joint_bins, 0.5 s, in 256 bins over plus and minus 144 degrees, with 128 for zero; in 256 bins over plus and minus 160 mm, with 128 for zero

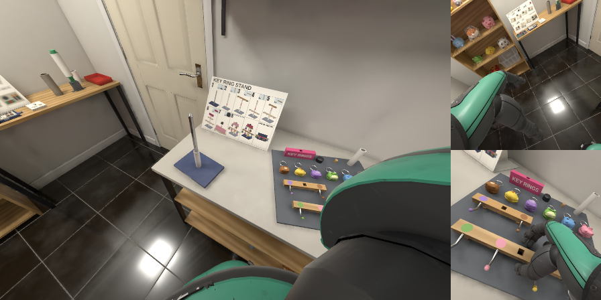R joints 10 116 -99 117 101 41 25, 128 -516 832, 17 24 -96, 82 -57 0, 43, tips 15 18 125, 24 75 125, 6 75 125, -10 40 66, -22 39 59. L joints 81 132 -40 126 108 -82 41, 253 463 1276, 11 -17 -98, -82 -57 1, 96, tips 15 12 123, 21 -106 124, 4 -106 125, -13 -107 122, -28 -104 102. Torso joints 321. Base. Head -25 43. Camera 98 -35 1379, 63 -31 -71, -42 -91 2

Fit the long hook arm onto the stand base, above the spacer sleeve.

128 128 128 128 128 128 128 85 128 133 128 128 124 128 128 124 128 128 128 128 128 128 128 128 128 128 128 128 128 128 255 128 128 128 128 128 128 128 128 128 128 128 128 128 128 128 128 128 128 128 128 128
